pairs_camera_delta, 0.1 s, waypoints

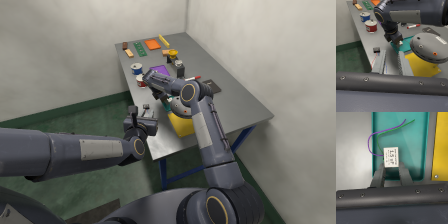R -11 -67 936, 33 46 82, 46 68 -57, 27. L -82 3 607, 12 -47 88, 99 10 -8, 25. Camera 701, 0 -64 -77

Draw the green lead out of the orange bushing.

R: position x=+0 y=+0 z=+0 rotation rx=+0.1 ry=+0.3 rz=+0.5 grip=+17 | L: position x=+0 y=+0 z=+0 rotation rx=+0.1 ry=+0.0 rz=+0.0
